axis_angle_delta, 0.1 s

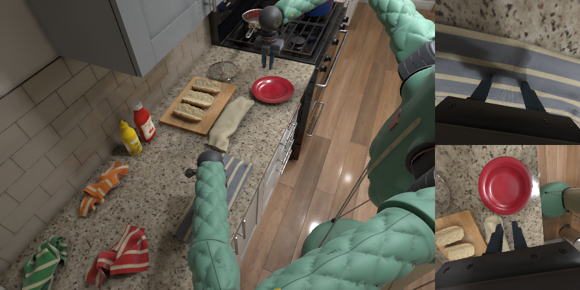R 614 -360 633, -1 0 -100, -99 15 1, 20. L 661 220 450, 0 0 -100, -14 -99 0, 59. Base. Camera 411 681 1366, 27 -58 -76, -94 -33 -8

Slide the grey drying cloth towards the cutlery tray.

right position: 0.0 0.0 0.0
left position: 0.0 0.1 -0.3; rotation: 0.65 0.67 0.35 0.1; gripper: 5.2
base: 0.0 0.0 0.0
